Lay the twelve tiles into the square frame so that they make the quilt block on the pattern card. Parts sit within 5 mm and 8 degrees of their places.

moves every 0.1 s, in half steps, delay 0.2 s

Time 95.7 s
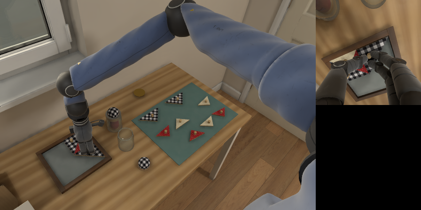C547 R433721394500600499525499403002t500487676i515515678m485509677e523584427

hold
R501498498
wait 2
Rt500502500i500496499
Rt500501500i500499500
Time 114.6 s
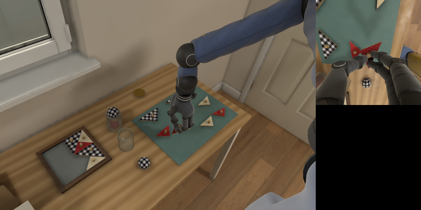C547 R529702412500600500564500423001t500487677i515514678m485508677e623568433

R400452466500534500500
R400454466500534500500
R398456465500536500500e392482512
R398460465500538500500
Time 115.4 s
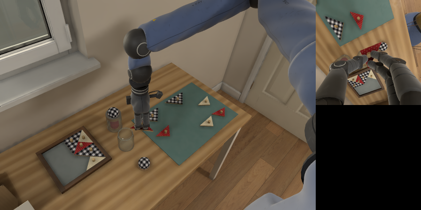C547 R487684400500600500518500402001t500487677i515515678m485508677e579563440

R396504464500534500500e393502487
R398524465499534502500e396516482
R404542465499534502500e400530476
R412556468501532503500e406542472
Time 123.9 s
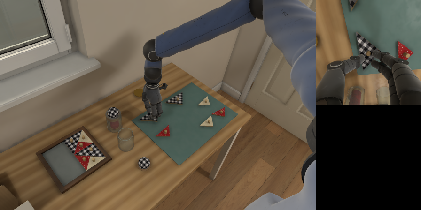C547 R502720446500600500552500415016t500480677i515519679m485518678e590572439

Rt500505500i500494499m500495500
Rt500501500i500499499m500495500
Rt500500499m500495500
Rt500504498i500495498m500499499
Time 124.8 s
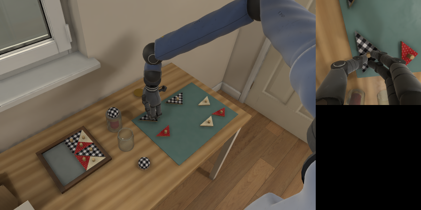C547 R501723446500600500552500415001t500487676i515514678m485508677e589574439

R501458496
R496426492500496500500t500504499e515474501
R490404486500492500500t500503499m500501500e519468500
R482390479500488500500e515464501
R479388474500486500500
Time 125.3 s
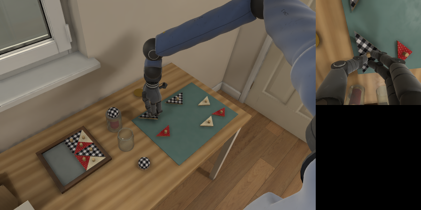C547 R501716446500600500553500415001t500487676i515514679m485508677e592571439

R469392466501486498500
R458400456499484497500
R442420440499482497500t500504499i500494498m500499500
R432440428501480498500e429474503
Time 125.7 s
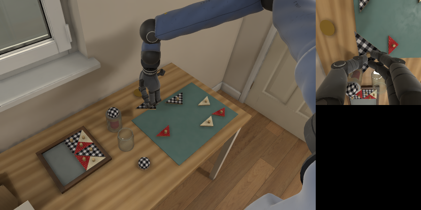C547 R497694441499600500561501420002t500487676i515514679m485509677e596564439

R425460417501480498500
R422474414498480499500
R424490413498478499500t500503499i500495498m500501500
R423496415500478500500e403498492
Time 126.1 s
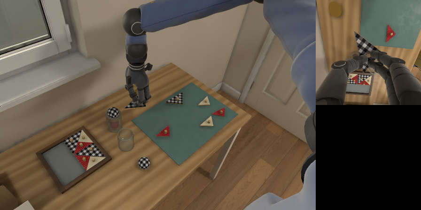C547 R483681428500600500571501430001t500487677i515514679m485508677e583558440

R424504413500478500500i500494498e394498487
R424510413500478500500e399500487
R422516412499478502500e397508480
R425530415499480502500e396516475
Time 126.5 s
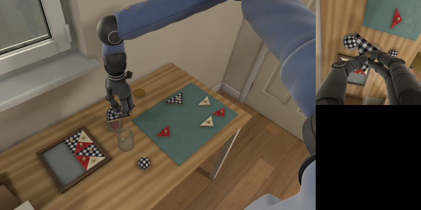C547 R466681411500600500581500441002t500487677i515514679m485509677e562557439

R430538421500480500500
R429540423499480502500
R435556425499482502500
R437560426499482502500m500499500
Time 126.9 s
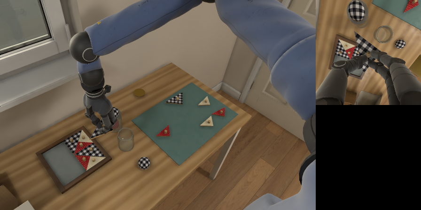C547 R452685396500600500588500453002t500487677i515514679m485509677e539559434

R438564428499482502500t500504498e412542460
R439566431499484502500e417542457
R444566434499486502500e419542453
R450564441499488502500e431548455
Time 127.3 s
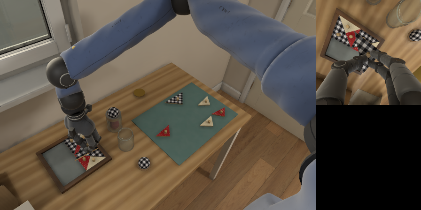C547 R435699379501600500594499467002t500487677i515514679m485509677e519567427

R467554459e454546467
R482542477501498503500e477534481
R496522494
hold
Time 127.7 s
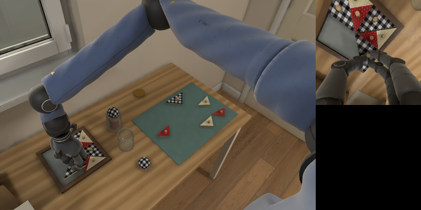C547 R424713368501600499597499475001t500487677i515514679m485508677e504576418

Rt500502499m500501500
hold
Rt500503499
hold
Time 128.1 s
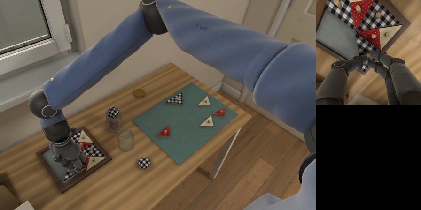C547 R424716368500600500597500475001t500487677i515514679m485509677e503577417

hold
hold
R499504496
R499510496
R499514496
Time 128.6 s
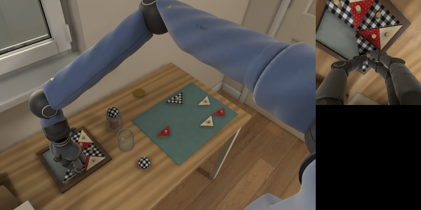C547 R424716368500600500597500475002t500487677i515514679m485509677e503578417

R501512498
R501512496
R503510497
R503506497
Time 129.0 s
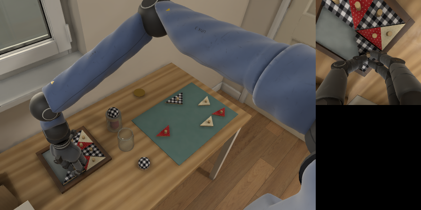C547 R423720367500600500597500475002t500487677i515514679m485509677e502579416

R503504497
R503504497
R503504497
hold
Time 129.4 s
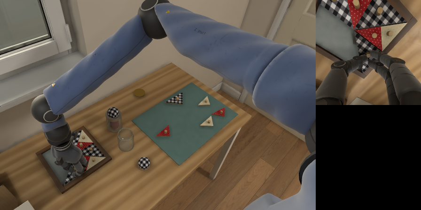C547 R424722367500600500597500475002t500487677i515514679m485509677e502581416

hold
R501500498t500503499i500496498
Rt500501500i500499500
Rt500499500i500501500m500501500
Rt500497500i500502500m500503500
Rt500496500i500504500m500504500
Rt500495500i500505500m500505500
Rt500495500m500505501
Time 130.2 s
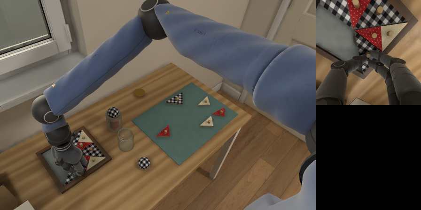C547 R424722367500600500597500475004t500486677i515514679m485510677e502581416

hold
Rt500497501i500502500m500503501
hold
hold
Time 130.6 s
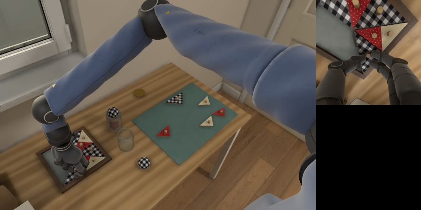C547 R424722367500600500597500475014t500481676i515518678m485516678e502582416

R503478499i500499500
R509456503500498500500t500496500i500501500m500502500
R528432518t500498500
R548422533500498500500i500501500m500502500
R563422545t500501500e569450545
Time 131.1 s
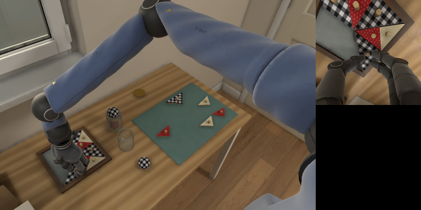C547 R424720367500600500597500475016t500480677i515519678m485517678e504579417

R570424549500498500500e579446546
R572426550499496497500
R571426552499496497500
R573428552501496498500
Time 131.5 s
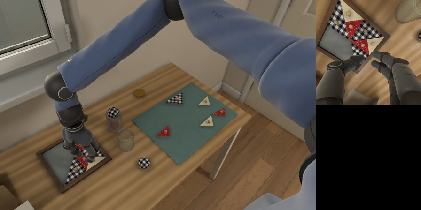C547 R437703376499600500597501477018t500479677i515520678m485519678e518568426

R575428553501496498500
R577436554501496498500
R580446557501496498500e601468526
R587460561501496498500
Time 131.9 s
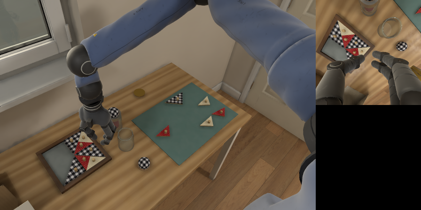C547 R452688387499600500598501480018t500479677i515520678m485520678e539559434

R589474562499496497500
R592492565499496497500
R592502565501496498500
R593510563501496498500e608510505
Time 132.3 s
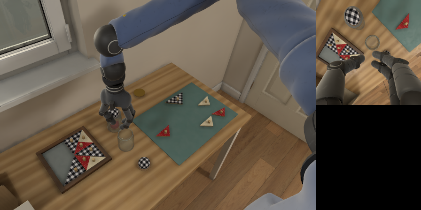C547 R470680399499600500598501483018t500479677i515520678m485520678e563555439

R592516563501496498500e611512502
R591520563503496499500e604518498
R590524565502494501500e604520491
R589526562500494500500
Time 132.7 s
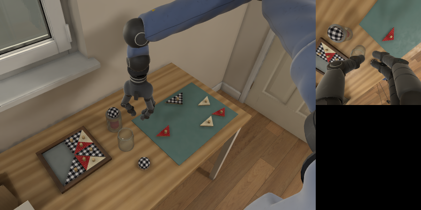C547 R490682413500600499599500486018t500479677i515520678m485520678e586557440

R591530563
R590528565502496501500
R589530562502496501500
R589530560501496498500
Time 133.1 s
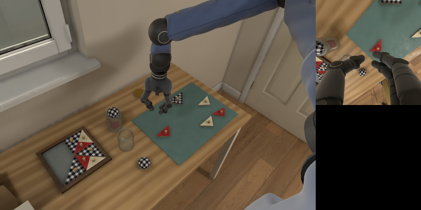C547 R509688426500600499599500489018t500479677i515520678m485520678e608561437

R589528562501496498500
R589528562502496501500
R589530562502496501500
R589530562502496501500
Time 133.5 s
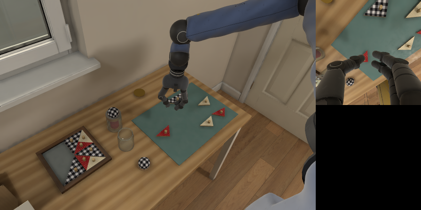C547 R528695439500600499600500492018t500479677i515520678m485520678e626565432

R589530562501496498500
R591530561503496499500
R589528562502496501500
R591530563
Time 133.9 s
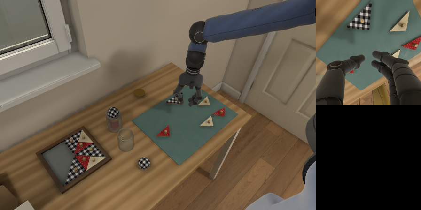C547 R547702453500600499600500496018t500479677i515520678m485520678e640568426

R589530562502498501500e532508481
R586530559e527508484
R579530554502498501500e516508491
R555530538e497502503
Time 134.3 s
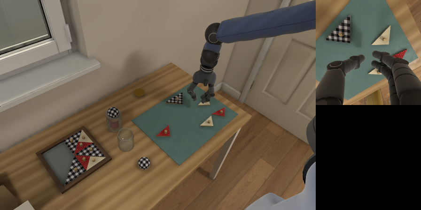C547 R566709466500600499600500498018t500479677i515520678m485520678e649568422

R530530519e483498511
R511516504e483496511
R503504499
hold
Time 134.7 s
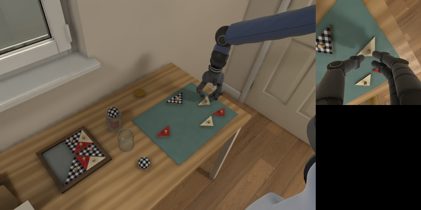C547 R578717474500600499600500499018t500479677i515520678m485520678e651569420

R501496496
hold
hold
R499510497
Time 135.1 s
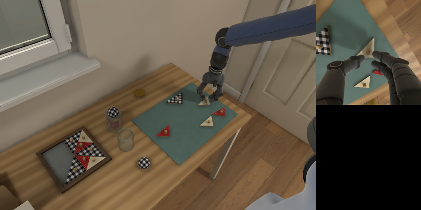C547 R579718474500600500600500499018t500479677i515520678m485520678e650568421

R497522497t500505500i500495500m500496500
R497528497m500495500
R499522496t500506500i500494500m500495500
R501512496t500506500i500494500m500495500
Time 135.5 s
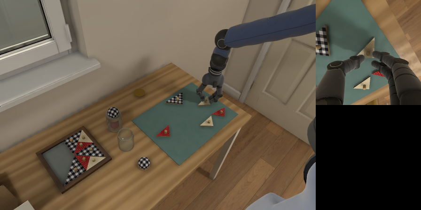C547 R579720474500600500600500499016t500480677i515519678m485519678e648569422

Rt500506500i500494500m500495500
R503500497t500500499i500499500m500495500
Rt500500499i500500499m500495500
Rt500504498i500496498m500499499
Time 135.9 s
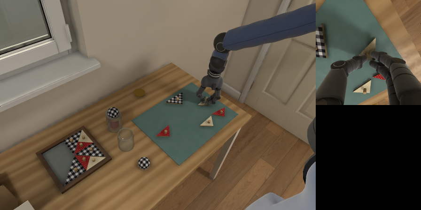C547 R578723474500600500600500499005t500486677i515514679m485512678e647569423

Rt500507499i500495499m500499499
hold
Rt500506498
Ri500494498
hold
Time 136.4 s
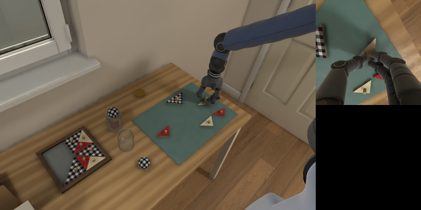C547 R578723474500600500600500499002t500487677i515514679m485509677e647569423

hold
R501482496
R496462492
R474446478500496500500
R450442462500492500500
R428448446499488497500
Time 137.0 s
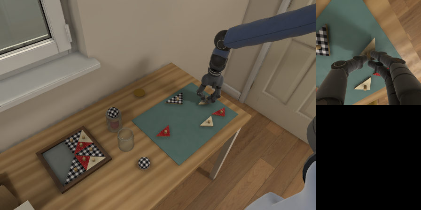C547 R578719474500600500600500499002t500487677i515514679m485509677e649568422

R415456439499484497500
R409462437500482500500
R412462436500482500500
R414462435498480499500
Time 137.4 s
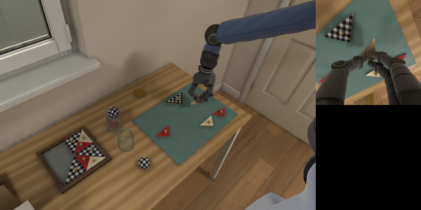C547 R562709463500600500600500509002t500487677i515514679m485509677e647568423

R414462437498478499500
R413462434497478501500
R413462434499478502500
R412462436500478500500
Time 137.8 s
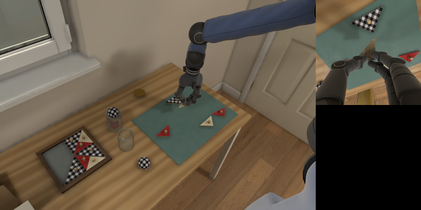C547 R543702451500600500597500523002t500487677i515514679m485509677e638567427

R414462437500476500500e425490527
R412462436498476499500e421486526
R412460436498474499500e420486523
R413462434500474500500e414490521
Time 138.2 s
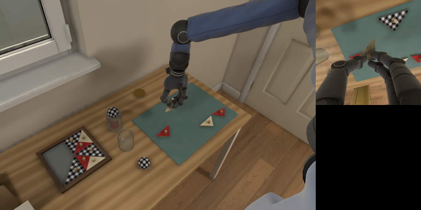C547 R524694438500600500592500539002t500487677i515514679m485509677e625567432

R413462434500474500500
R412464436498474499500
R410466435498474499500
R413470434500474500500e402486509
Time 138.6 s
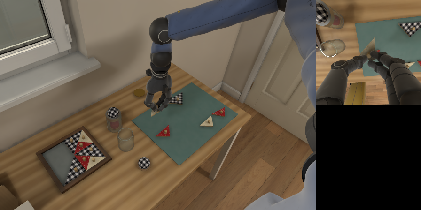C547 R505687426500600500583500556002t500487677i515514679m485509677e607563437

R411472434500474500500e402484509
R411476434500474500500e398484503
R409482433497474501500
R411494432500474500500
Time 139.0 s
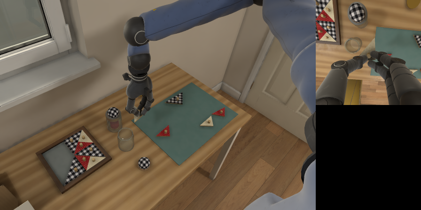C547 R486681413501600500571499571002t500487677i515514679m485509677e586561440

R409500433500474500500
R411514434499474502500e388504481
R413522434499476502500
R414528435499476502500
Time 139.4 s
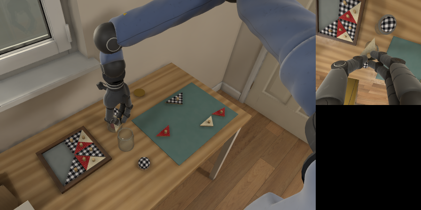C547 R466681400501600500556499583002t500487677i515514679m485509677e561559439

R414534437499476502500
R418546438499478502500
R421550439499478502500
R423552442501480503500e402530458
